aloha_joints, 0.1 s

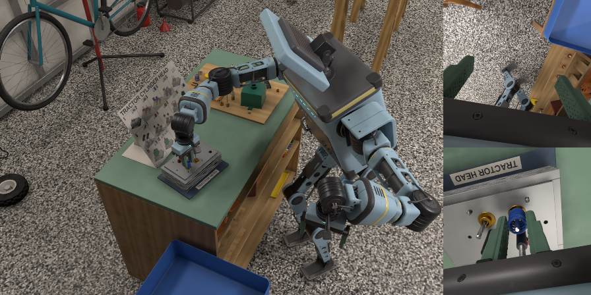R joints 110 12 -82 59 83 -93 -71, 621 -85 115, 0 0 -100, 88 47 0, 24. L joints 96 87 -46 107 97 -114 65, 374 512 257, 0 0 -100, 70 -72 0, 110. Torso joints 426. Base. Camera 897 1117 1399, -24 -67 -70, -93 37 -4
[1.670, 1.512, -0.803, 1.860, 1.685, -1.997, 1.137, 1.00, 1.923, 0.202, -1.438, 1.033, 1.445, -1.629, -1.237, 0.22, 0.426, 0.000, 0.000, 0.000]

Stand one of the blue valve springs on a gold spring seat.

[1.670, 1.512, -0.803, 1.860, 1.685, -1.997, 1.137, 1.00, 1.916, 0.202, -1.440, 1.032, 1.441, -1.623, -1.238, 0.12, 0.426, 0.000, 0.000, 0.000]
